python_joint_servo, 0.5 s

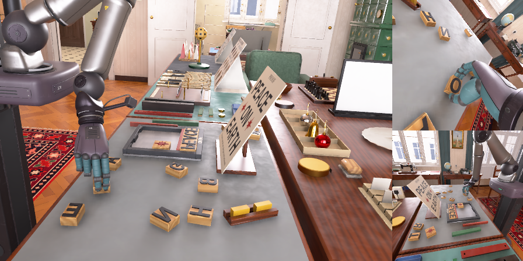R joints -8 57 -37 134 3 -26 57, 332 -225 26, 0 0 -100, 35 -94 0, 48, tips 15 15 124, 23 78 125, 6 78 125, -10 40 65, -21 39 59. Torso joints 728. Base. Camera 579 -901 434, -3 93 -36, 100 5 5
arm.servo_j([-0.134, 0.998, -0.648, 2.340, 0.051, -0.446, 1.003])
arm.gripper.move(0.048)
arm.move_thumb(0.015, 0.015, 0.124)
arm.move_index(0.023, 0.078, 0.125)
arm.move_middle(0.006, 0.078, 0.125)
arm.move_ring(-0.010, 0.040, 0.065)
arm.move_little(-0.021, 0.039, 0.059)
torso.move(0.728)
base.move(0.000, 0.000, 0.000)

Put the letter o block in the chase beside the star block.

arm.servo_j([-0.222, 0.885, -0.721, 2.366, 0.083, -0.312, 0.988])
arm.gripper.move(0.032)
arm.move_thumb(0.016, 0.026, 0.123)
arm.move_index(0.023, 0.071, 0.125)
arm.move_middle(0.007, 0.072, 0.124)
arm.move_ring(-0.010, 0.040, 0.059)
arm.move_little(-0.021, 0.040, 0.054)
